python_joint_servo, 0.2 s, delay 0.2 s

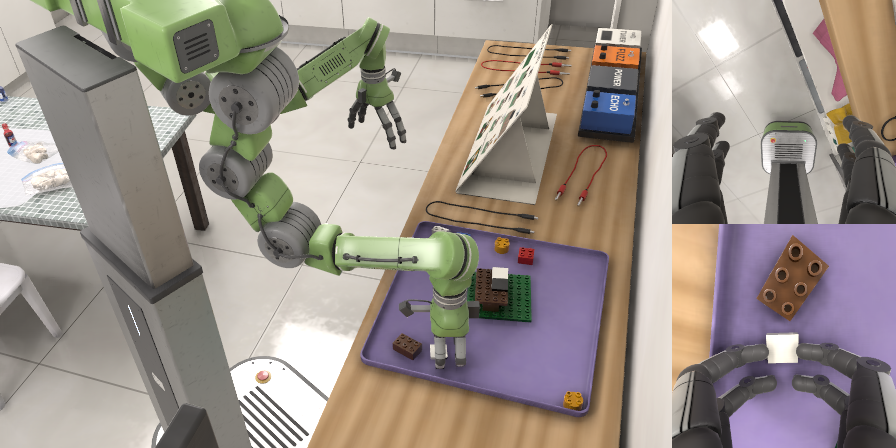R joints 65 -23 40 85 135 127 26, 220 -494 5, 0 0 -100, 72 69 0, 26, tips 19 -22 130, 18 20 130, -18 16 129, -18 -16 129. L joints -16 25 22 62 126 140 -128, 580 51 107, 0 0 -100, 0 -100 0, 126, tips 18 74 147, 18 -74 147, -18 -74 147, -18 74 147. Torso joints 748. Base. Camera -465 -1054 1068, 48 60 -64, 73 -67 -9
right.servo_j([1.134, -0.395, 0.697, 1.478, 2.354, 2.222, 0.457])
right.gripper.move(0.026)
right.move_thumb(0.019, -0.022, 0.130)
right.move_index(0.018, 0.020, 0.130)
right.move_middle(-0.018, 0.016, 0.129)
right.move_ring(-0.018, -0.016, 0.129)
left.servo_j([-0.284, 0.436, 0.392, 1.076, 2.197, 2.447, -2.231])
left.gripper.move(0.126)
left.move_thumb(0.018, 0.074, 0.147)
left.move_index(0.018, -0.074, 0.147)
left.move_middle(-0.018, -0.074, 0.147)
left.move_ring(-0.018, 0.074, 0.147)
torso.move(0.748)
base.move(0.000, 0.000, 0.000)

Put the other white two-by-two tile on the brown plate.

right.servo_j([1.132, -0.400, 0.708, 1.482, 2.342, 2.239, 0.456])
right.gripper.move(0.011)
right.move_thumb(0.019, -0.019, 0.129)
right.move_index(0.018, 0.014, 0.128)
right.move_middle(-0.018, 0.014, 0.129)
right.move_ring(-0.018, -0.013, 0.128)
